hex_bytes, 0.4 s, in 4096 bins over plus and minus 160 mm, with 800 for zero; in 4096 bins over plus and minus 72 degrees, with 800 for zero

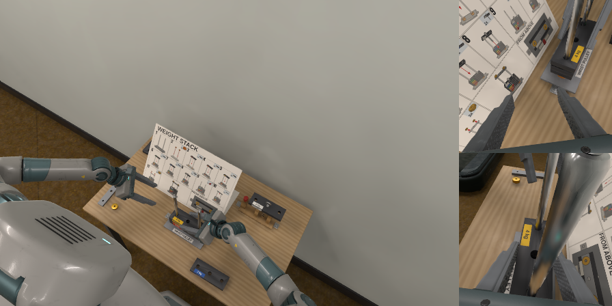R -59 1222 481, -66 64 39, 51 0 86, 56. L -211 1183 578, 62 79 4, 7 0 -100, 72. Base. Camera 2047, 8 83 56, 100 -9 0

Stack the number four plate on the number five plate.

7D7807816800800800A60800800800800800800701800800800
